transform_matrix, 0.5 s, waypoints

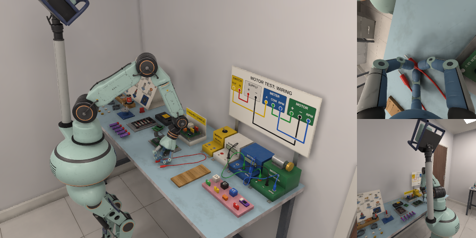R 264 -208 6, -53 6 -85, 84 -10 -53, 10, tips 0 -14 132, 11 6 133, -11 6 133. Base. Camera -390 -1388 998, 49 73 -48, 83 -56 -2
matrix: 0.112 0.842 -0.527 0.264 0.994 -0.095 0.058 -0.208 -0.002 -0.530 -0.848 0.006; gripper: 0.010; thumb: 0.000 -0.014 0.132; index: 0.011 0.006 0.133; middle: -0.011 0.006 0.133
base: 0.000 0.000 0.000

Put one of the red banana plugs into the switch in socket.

matrix: 0.111 0.847 -0.520 0.267 0.994 -0.093 0.061 -0.208 0.003 -0.524 -0.852 0.021; gripper: 0.000; thumb: 0.000 -0.012 0.130; index: 0.007 0.004 0.130; middle: -0.006 0.003 0.129
